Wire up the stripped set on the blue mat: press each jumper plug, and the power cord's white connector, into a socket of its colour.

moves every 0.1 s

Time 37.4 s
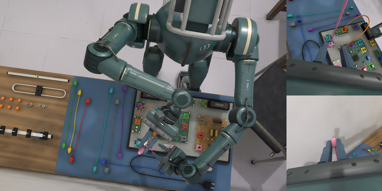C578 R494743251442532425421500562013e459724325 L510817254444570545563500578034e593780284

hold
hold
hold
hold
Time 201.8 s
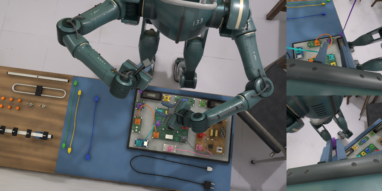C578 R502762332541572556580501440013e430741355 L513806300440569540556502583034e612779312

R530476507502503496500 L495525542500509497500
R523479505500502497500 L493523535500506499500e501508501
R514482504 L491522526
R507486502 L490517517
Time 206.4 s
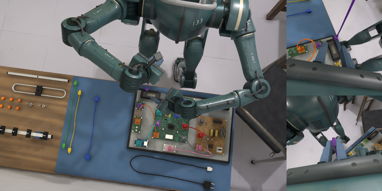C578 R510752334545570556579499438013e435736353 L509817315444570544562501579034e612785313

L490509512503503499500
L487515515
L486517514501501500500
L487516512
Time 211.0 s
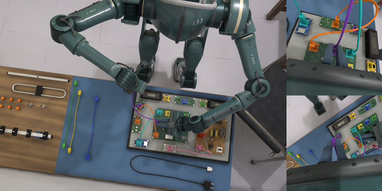C578 R489799320517598510589489455013e422747360 L513843286426567512515500599011e618797318

L500507500
L500508500e499500500
L500510500e499500500
L500511501
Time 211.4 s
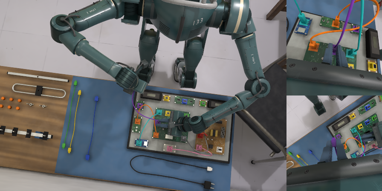C578 R490799320517598510589489455013e422746360 L513843286426566511515500599011e618797318

L500513501
L500515501
hold
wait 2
L500506500500500499500
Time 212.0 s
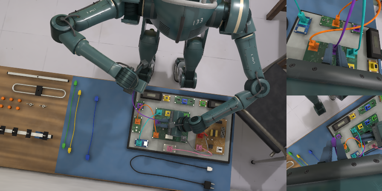C578 R490799320517598510589489455013e422747360 L513844286426566511515500599011e618798318

L500500500500500500500
L500499500
hold
hold
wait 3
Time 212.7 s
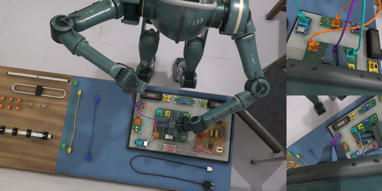C578 R489799320517598510589489455013e422747360 L513844286426566511515500599011e618798318

L500499500500500500515
hold
hold
hold
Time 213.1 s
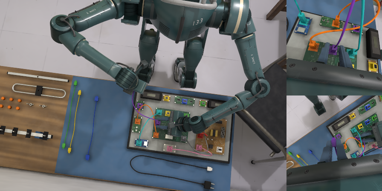C578 R489799320517598510589489455013e422746360 L513844286426566511515500599026e618798318

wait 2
L502495499
L504484499
R501504499498499500500 L508472498500500498500
R502511497495498501500 L514464498499500495500
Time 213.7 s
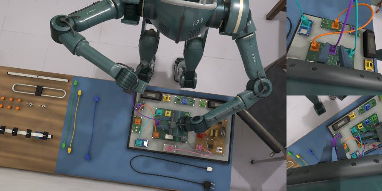C578 R490799320517598509589489456013e422747360 L514838285426567511515500599026e620794318

R503519495491498503500 L520462497499500495500
R504523495488497504500 L526465496500500499500
R504525495486496505500 L526470497501500503500e523488508
R502526495485495507500 L522473497501500505500e520491508
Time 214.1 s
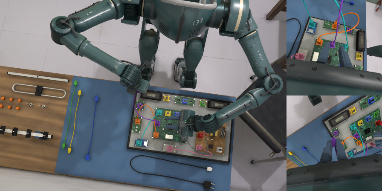C578 R491807318513599497591487461013e422748360 L523825284428569511515500599026e627787319

R501527495484494507500 L513480499
R501528495484493507500 L506490499500501502500
R502527494484494507500
R502523493483495507500e507502491
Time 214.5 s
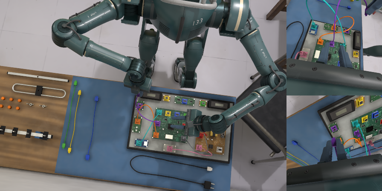C578 R492819316503596473596489473013e423750357 L528818284425566511515500599026e631785320

R501521492483495507500
R500518491483495506500
R501517491483496506500
R501517490483497507500
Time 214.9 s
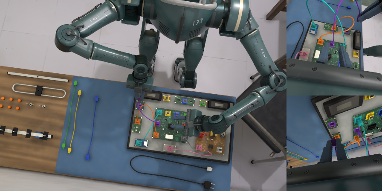C578 R492828312497587451598492481013e425753353 L528818284425566512515500599026e631785320

R501516490484497507500
R501516491485498506500e512515483
R501517493488498505500e513515484
R501518496491499504500e511516486
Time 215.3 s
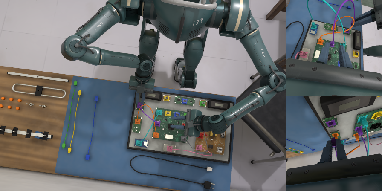C578 R493835309492575434599498485013e431759346 L528818284425566512515500599026e631785320

R500514498495499503500
R500507499
R500501499499500500500
R500500500
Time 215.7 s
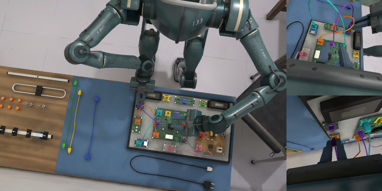C578 R493838308491571431599499486013e433763344 L528818284425566512515500599026e631785320

hold
hold
R500504501
R500509501
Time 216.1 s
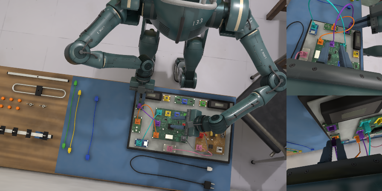C578 R493839309491571430599499486013e432763343 L528818284425566512515500599026e631785320

R500511501
R500510501
R500507500
R500506500
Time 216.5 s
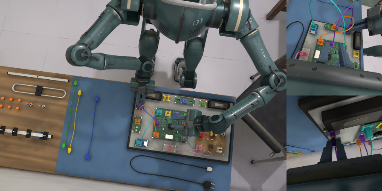C578 R493843309491571430599499486013e433766343 L528818284425566512515500599026e631785320

R501506500
R500506500
R500506499
R500508499
